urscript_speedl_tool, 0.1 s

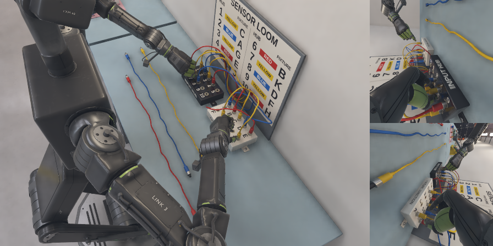R 169 807 571, 71 64 30, -42 4 90, 12, tips 15 28 124, 15 66 125, 6 43 74, -10 41 66, -22 39 60. L 40 835 915, 68 67 29, -42 3 91, 4, tips 12 -34 124, 16 -62 125, 7 -45 63, -10 -43 56, -22 -42 51. Base. Camera 896, 0 79 61, 100 0 0

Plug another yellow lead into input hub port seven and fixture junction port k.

speedl(in_tool([0.000, 0.000, 0.000, 0.00, 0.00, 0.00]), a=5) # right
rq_move(224) # right
set_thumb([0.000, 0.000, 0.000]) # right
set_index([0.000, 0.000, 0.000]) # right
set_middle([0.000, 0.000, 0.000]) # right
set_ring([0.000, 0.000, 0.000]) # right
set_little([0.000, 0.000, 0.000]) # right
speedl(in_tool([0.000, -0.003, -0.018, 0.00, 0.00, 0.00]), a=5) # left
rq_move(222) # left
set_thumb([0.012, 0.017, 0.005]) # left
set_index([0.000, -0.011, 0.001]) # left
set_middle([0.000, 0.005, 0.020]) # left
set_ring([0.000, 0.006, 0.021]) # left
set_little([-0.002, 0.005, 0.015]) # left
set_base([0.000, 0.000, 0.00])
